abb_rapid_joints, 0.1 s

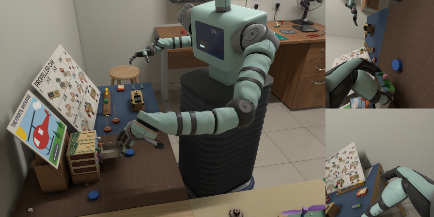R joints -45 24 37 121 133 -51 16, 244 -421 91, 55 78 -30, 80 -59 -5, 81, tips 13 -10 103, 18 89 104, 3 90 105. L joints 53 42 -33 68 118 -78 -86, 613 178 51, 51 -20 -84, 36 93 0, 47, tips 13 -9 104, 18 -68 105, 3 -68 105. Torso joints 227. Base. Camera 843 856 637, -43 -74 -52, -86 51 -1
T_ROB_R: MoveAbsJ [-44.8,24.0,36.7,121.3,133.2,-50.5,16.1], vmax, fine, tool0;
T_ROB_R: g_MoveTo 80.6;
T_ROB_R: Set_thumb [12.6,-10.3,103.3];
T_ROB_R: Set_index [17.8,89.0,104.3];
T_ROB_R: Set_middle [3.4,89.6,105.3];
T_ROB_L: MoveAbsJ [53.4,41.6,-32.7,68.3,118.0,-77.7,-85.6], vmax, fine, tool0;
T_ROB_L: g_MoveTo 46.9;
T_ROB_L: Set_thumb [13.3,-8.6,104.5];
T_ROB_L: Set_index [17.9,-67.9,105.3];
T_ROB_L: Set_middle [3.1,-68.2,105.4];
Set_torso [226.6];
Set_base [0.0,0.0,0.0];

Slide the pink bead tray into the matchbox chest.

T_ROB_L: MoveAbsJ [54.7,40.2,-32.4,65.6,117.9,-77.7,-87.3], vmax, fine, tool0;
T_ROB_L: g_MoveTo 31.9;
T_ROB_L: Set_thumb [14.0,-25.3,102.5];
T_ROB_L: Set_index [17.6,-56.9,104.1];
T_ROB_L: Set_middle [3.3,-61.1,104.2];
Set_base [0.1,0.0,0.0];
